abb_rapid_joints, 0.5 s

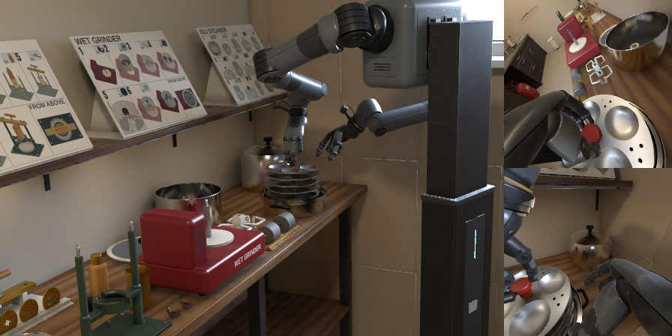R joints -2 42 -53 114 -17 -48 112, 451 -75 979, 18 54 -82, 91 -41 -7, 41, tips 18 3 123, 27 87 125, 6 35 76, -13 40 67. L joints 65 28 -85 88 77 -96 -161, 492 51 992, 11 -17 -98, 53 -82 20, 28, tips 17 -24 124, 26 -70 124, 6 -67 124, -14 -43 56. Torso joints 879. Base. Camera -1094 1673 1473, 72 -65 -22, -68 -74 -4
T_ROB_R: MoveAbsJ [-1.7,41.7,-53.4,114.5,-16.7,-48.5,111.8], vmax, fine, tool0;
T_ROB_R: g_MoveTo 41.1;
T_ROB_R: Set_thumb [17.8,3.1,123.4];
T_ROB_R: Set_index [27.2,86.7,125.0];
T_ROB_R: Set_middle [5.6,34.7,76.4];
T_ROB_R: Set_ring [-13.1,40.4,66.7];
T_ROB_L: MoveAbsJ [64.7,27.6,-85.3,88.4,77.3,-96.3,-161.2], vmax, fine, tool0;
T_ROB_L: g_MoveTo 28.1;
T_ROB_L: Set_thumb [17.0,-24.0,123.7];
T_ROB_L: Set_index [25.6,-69.7,124.2];
T_ROB_L: Set_middle [5.6,-67.3,124.1];
T_ROB_L: Set_ring [-13.6,-43.2,56.4];
Set_torso [879.4];
Set_base [0.0,0.0,0.0];

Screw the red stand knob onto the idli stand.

T_ROB_R: MoveAbsJ [-1.6,41.7,-53.4,114.4,-16.5,-48.4,111.8], vmax, fine, tool0;
T_ROB_R: Set_thumb [17.9,3.4,123.5];
T_ROB_R: Set_index [26.5,87.0,125.0];
T_ROB_R: Set_ring [-13.2,40.4,66.8];
T_ROB_L: MoveAbsJ [64.7,27.5,-85.4,88.4,76.9,-95.9,-161.2], vmax, fine, tool0;
T_ROB_L: g_MoveTo 31.0;
T_ROB_L: Set_thumb [16.9,-22.8,123.6];
T_ROB_L: Set_index [25.7,-72.0,124.4];
T_ROB_L: Set_middle [5.6,-68.6,124.0];
T_ROB_L: Set_ring [-13.4,-42.4,56.1];
